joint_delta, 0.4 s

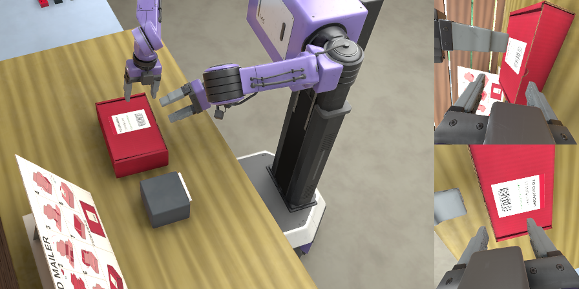R joints 108 24 56 101 -68 -69 3, 497 -70 925, 15 1 -99, 99 1 15, 71. L joints 90 -3 44 115 -119 -129 98, 430 -3 903, 95 0 -32, -32 0 -95, 75. Torso joints 800. Base. Camera 735 991 2044, -27 -56 -78, -93 35 7

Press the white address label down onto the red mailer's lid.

R556589504554544450467510 L592592523640527468504505 B500500500
